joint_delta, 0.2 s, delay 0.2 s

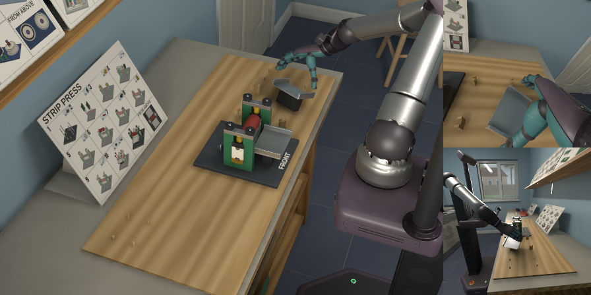R joints 100 51 51 95 7 31 -41, 405 -383 115, 16 37 -92, 91 -40 0, 96, tips 15 -27 114, 21 121 114, 4 122 115, -13 122 112, -29 118 91. Torso joints 654. Base. Camera 15 1202 1237, 28 -70 -66, -93 -38 0

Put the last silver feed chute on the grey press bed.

R499507497507501483499500t500498499i500500500m500500500r500500500l500501500
